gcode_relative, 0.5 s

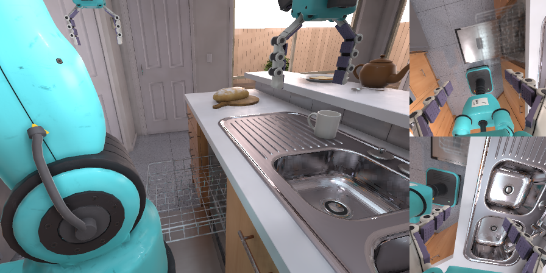R 153 -538 1172, 0 0 -100, 0 -100 0, 116. L 607 -89 1262, 0 0 -100, 0 -100 0, 116. Camera -169 -276 1240, 90 -18 -40, -21 -98 -3

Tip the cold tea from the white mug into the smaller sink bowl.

T1 G91 G1 X61.3 Y-87.2 Z-17.3 A-2.1 B-9.4 C-6.2 S116.0
T2 G91 G1 X26.1 Y71.3 Z-0.3 A0.1 B0.1 C7.0 S116.0
